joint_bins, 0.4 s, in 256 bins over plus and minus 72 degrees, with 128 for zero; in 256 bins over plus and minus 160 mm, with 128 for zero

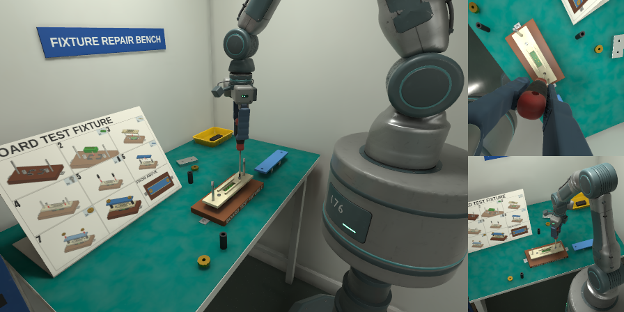R joints 44 21 127 1 32 144, 333 -294 205, 1 0 -100, -15 -99 0, 30. Torso joints 257. Base. Camera 589 408 483, -29 -85 -43, -95 32 0

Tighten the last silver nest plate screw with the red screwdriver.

127 128 127 128 129 79 60 128 128 128 128
